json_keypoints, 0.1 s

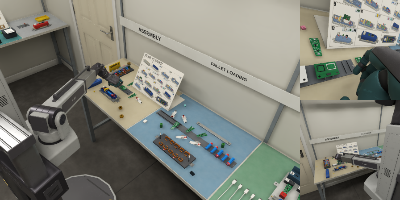R 730 172 891, 17 10 -98, 53 -85 0, 24, tips 17 18 106, 16 78 105, 7 36 87, -9 32 78, -18 32 70. Base. Camera -373 -975 2065, 61 45 -65, 59 -81 -1
{"arm": {"points": [710.0, 159.9, 1008.3, 718.3, 190.8, 890.6, 741.6, 153.3, 890.6], "thumb": [16.6, 18.1, 106.1], "index": [16.3, 78.2, 104.9], "middle": [6.5, 36.3, 87.1], "ring": [-8.7, 31.6, 78.1], "little": [-18.1, 32.0, 70.2]}, "base": [0.0, 0.0, 0.000]}

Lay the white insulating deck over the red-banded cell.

{"arm": {"points": [750.7, 175.3, 1002.2, 748.3, 207.1, 884.4, 782.8, 179.5, 884.6], "thumb": [16.5, 17.7, 105.9], "index": [16.9, 78.2, 104.9], "middle": [6.5, 36.3, 87.2], "ring": [-8.8, 31.6, 77.7], "little": [-18.4, 32.9, 70.6]}, "base": [-0.1, 0.1, 0.000]}
